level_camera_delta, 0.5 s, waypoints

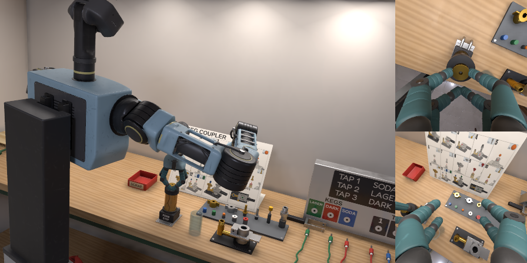R 193 595 1408, -4 76 64, 100 0 7, 72, tips 19 -44 131, 19 44 131, -19 44 131, -19 -44 131. L -20 716 1409, -1 100 0, 100 1 -3, 22, tips 18 18 130, 19 -20 130, -19 -5 126, -19 5 126. Base. Camera 1730, 4 33 94, 99 -11 0

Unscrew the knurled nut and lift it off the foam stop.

R500500500500500500501t500500499i500500500m500500500r500500500 L511500503500426499485t500479491i500535482m500519488r500481488 B500500500
